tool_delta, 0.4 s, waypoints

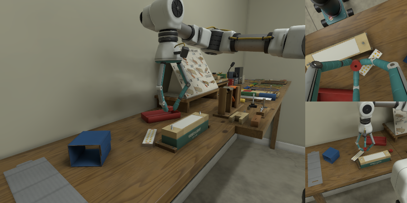R 49 145 533, 0 100 -1, -100 0 5, 21, tips 0 -17 199, 14 9 199, -14 9 199. Camera 256, -1 22 97, 100 3 0

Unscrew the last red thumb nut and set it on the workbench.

R406509555500500541485t500519494i479486491m522485490
